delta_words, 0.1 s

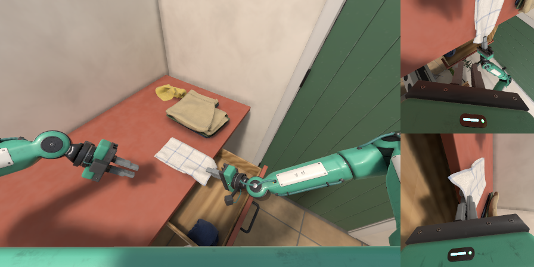R 40 612 333, -77 37 52, -31 -93 21, 2. L -218 465 255, 76 65 0, 55 -64 54, 18. Base. Head 0 48. Camera 1444, 0 75 67, 100 0 0

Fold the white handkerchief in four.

R right 8 up 8 near 5 tipnear 3 tipright 4 close 2 L right 0 B500500500 E500500
